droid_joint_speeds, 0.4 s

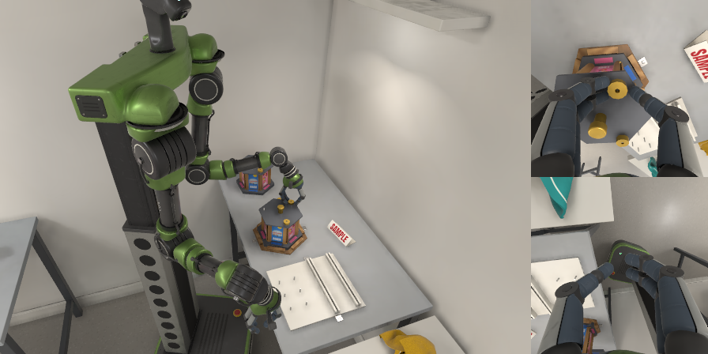R joints 37 -14 126 30 -95 125, 342 -369 1057, -10 -4 -99, -90 -42 11, 16, tips 0 -17 145, 12 16 146, -12 16 147. L joints 12 -17 120 19 -68 151, 413 259 1012, 0 0 -100, 96 -27 0, 27, tips 0 22 145, 12 -22 146, -12 -22 146. Torso joints 822. Base. Camera 400 -908 2020, -7 80 -60, 100 10 1

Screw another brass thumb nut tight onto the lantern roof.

[0.00, 0.00, 0.00, 0.00, 0.00, 0.00, 0.87, 0.000, 0.000, 0.000, 0.000, 0.000, 0.000, 0.000, 0.000, 0.000, -0.05, 0.02, -0.02, -0.03, 0.01, 0.05, 0.78, 0.000, 0.003, 0.001, 0.000, 0.000, 0.000, 0.000, 0.000, 0.000, 0.000, 0.000, 0.000, 0.000]
